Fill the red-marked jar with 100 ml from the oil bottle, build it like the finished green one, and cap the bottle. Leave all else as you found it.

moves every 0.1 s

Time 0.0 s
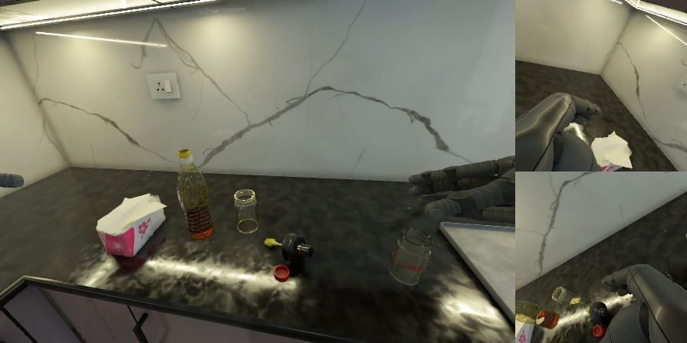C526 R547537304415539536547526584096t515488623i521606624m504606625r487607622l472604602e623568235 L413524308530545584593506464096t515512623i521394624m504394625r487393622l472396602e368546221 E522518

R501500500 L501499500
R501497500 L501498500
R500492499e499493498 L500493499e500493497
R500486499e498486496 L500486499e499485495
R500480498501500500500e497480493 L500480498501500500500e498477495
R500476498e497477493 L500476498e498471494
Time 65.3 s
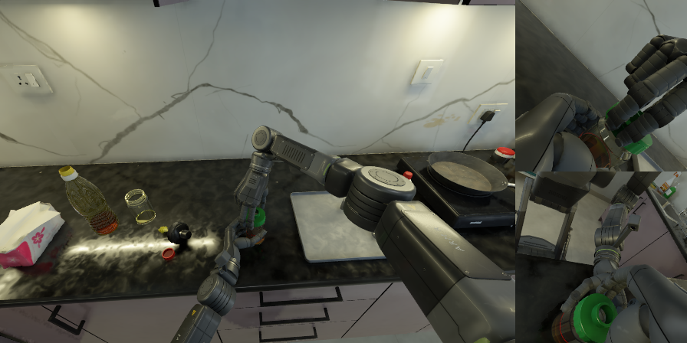C540 R497627351501600499452500412065t515507624i524586625m507587625r490540566l479540559e552572316 L497640351578512561561499421051t516487624i521421625m504420625r487419622l472423609e442637232 E497540

R499498498t500502500i500498500m500498500
R499497498t500505500i500495500m500495500
R499497498501500501500t500505500i500495500
Rt500505500i500495500m500495500
Rt500499500i500495500m500495500
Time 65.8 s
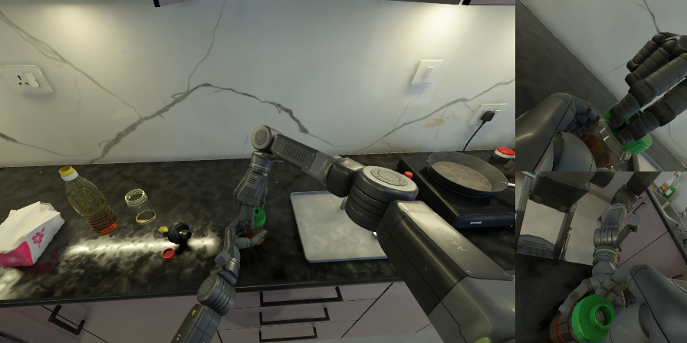C540 R497627351500600500452500412057t515510624i524582625m507582625r490540566l479540559e553572316 L497640351578512561561499421051t516487624i521421625m504420625r487419622l472423609e442637232 E497540

Rt500507500i500497500m500497499
Rt501524497i499490499m500490498r500500498l500500498
R501499499500503500500t503540490i498483497m499484495r500500497
R501499499500518500500t504544487i498479496m499480494l501500497
R500499499500535500500t504544487i498477496m499478494r500500497e541506497
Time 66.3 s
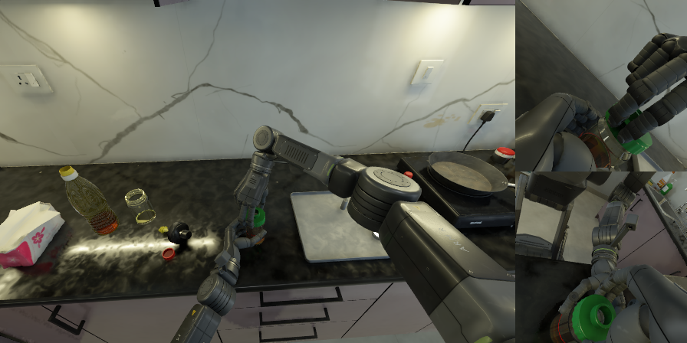C540 R497627351500600500445500417053t515513624i524581625m506581625r490540563l479540557e557573316 L497640351578512561561499421051t515487624i521421625m504420625r487419622l472423609e442637232 E497540

R501499499500548500500m500477494r500500497l501501498
R501499499500554500500l500500498
R501499499500556500500r500500497l500500498e555502486
R500499500500555500500
R499499500500551501500t505543486i497477495r500501497l500501498
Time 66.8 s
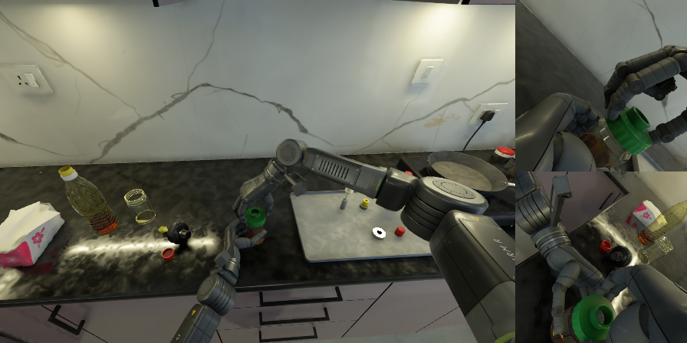C540 R497627351501600500401501488053t514513624i525580625m507581625r490540559l479540554e581574311 L497640351579512561561500421051t515487624i521421625m504420625r487419622l472423609e441637232 E497540

R499499500501547501500
R499499499500544500500e518495493
R499499499500544500500r499501498l500501498e508508494
R499499499500545500500
R500499500500548500500
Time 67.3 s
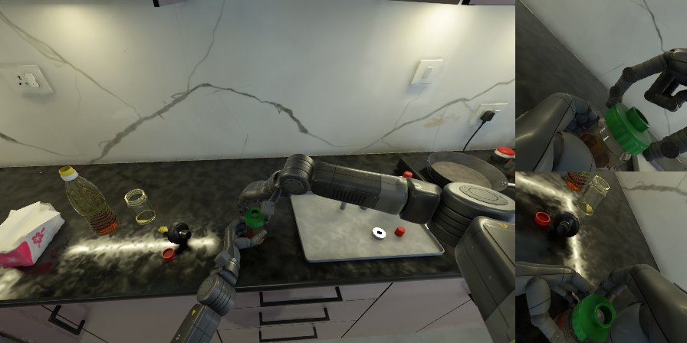C540 R497627351500600500419501559053t514513624i524580625m507581625r490541556l478542551e589575307 L497640351579513561561500421051t515487624i521421625m504420625r487419622l472423609e441637232 E497540

R500499500500552500500t506543487m499477493r500502499
R499499500500555500500
R499499500501558499500
R499499500500559499500
R499499500500560499500e448514509
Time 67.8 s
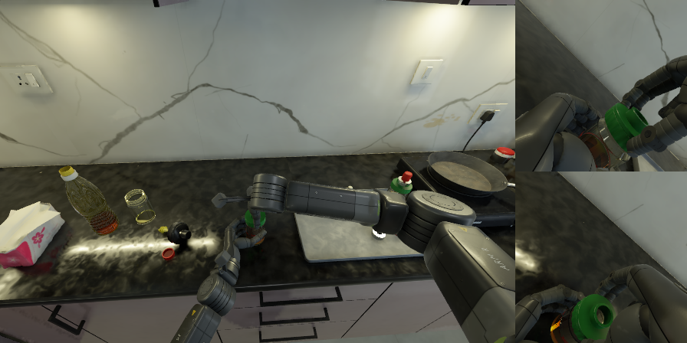C540 R497627351500600500497500600053t515513624i524580625m507581625r490543556l478542551e576582310 L497640351578513561561500421051t515487624i521421625m504420625r487419622l472423609e442637232 E497540

R499499499500555499500e450504509
R500499499500547499500e458490510
R501499499500534499500e470484509
R501498499500518499500t512543487
hold
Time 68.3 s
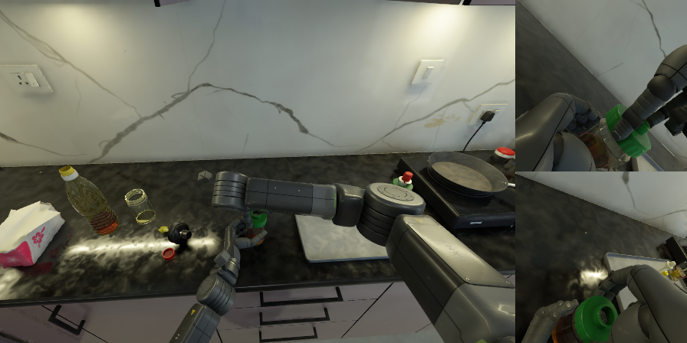C540 R497627351500600500559500581052t507514624i526579625m508582625r490543556l478542551e559580314 L498640351579512560560500420050t514487624i521422626m504421625r487419622l473422609e441637233 E497540

Rt517543487m497475493
hold
Rt515535492i496482497m497479495 Lt501464491i500518496m500510497r501505500l499504500
Rt505514499i498493500m499492499 Lt500486498i500507499m500504499r500502500l500501500
Rt499500500i500501500m501500500e499494502 Lt500501500i500499500m500499500r500499500l500499500
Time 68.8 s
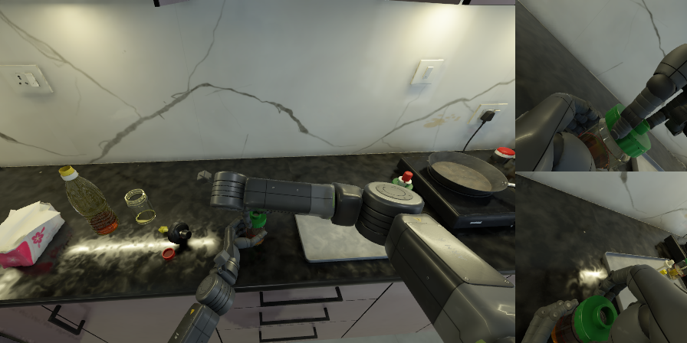C540 R497627351500600500559500580053t508513624i525579625m507582626r490543556l478542551e559580314 L497640351580512559560500420051t513487624i521422626m504421625r488419622l473421609e440637233 E497540

Rt499499500m501501500 Lt500501500l500499500
Rt500499500i500502500m501502500 Lt500501500i500497500m500498500r500498500l500498500
Rt500499500i500502500m500502500 Lt500501500i500497500m500497500r500497500l500497500
R501499499500501500500t501496500i500505500m500505500r500499501l500500501 Lt500504500i500495500m500495500r500495500l500494500
Rt505495500i499506500m499505500r500498504l500498504 Lt501509500i500490500m500490500r500490500l500492500
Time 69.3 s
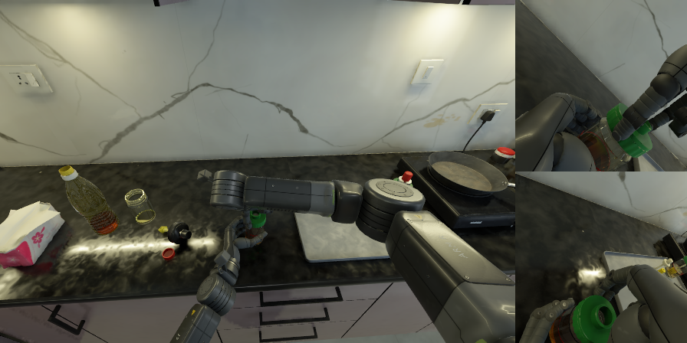C540 R497627351500600500561500579060t507509624i526583626m509586626r490543556l478542551e559578315 L497640351578513561561499421058t514491624i521418626m504417625r487415622l473417609e441637232 E497540

Rt507497500i498504500m498503500l500499503 Lt501506500i500492500m500492500r500492500l500493500
Rt508500500i498499500m498499500r500499507l501498505 Lt501503500i500495500m500496500r500496500
Rt504502501i499498500m499496500r500499505l500500503 Lt501499500r500501500
Rt501503501r500500504l500500503 Ll499499500
Rr500500502l500500502 Ll499498500
